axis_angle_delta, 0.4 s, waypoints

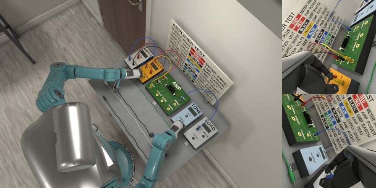R 511 -161 110, 29 -23 -93, 92 34 20, 6, tips 15 32 124, 16 62 125, 6 44 75. L 515 247 110, 36 11 -93, -86 43 -28, 6, tips 15 -32 124, 16 -61 125, 7 -44 74. Base. Camera 183 -246 1348, 21 29 -93, 81 -59 0

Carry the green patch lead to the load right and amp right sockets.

right position: -0.3 2.8 -3.2; rotation: -0.98 -0.02 -0.20 23.5; thumb: -0.1 0.0 0.0; index: -0.1 0.1 0.0; middle: 0.0 0.0 0.0
left position: -0.6 7.8 -3.2; rotation: 0.90 0.01 0.44 29.0; gripper: 0.6; thumb: -0.1 0.0 0.0; index: 0.0 0.0 0.0; middle: 0.0 0.0 0.0
base: 0.0 0.0 0.0
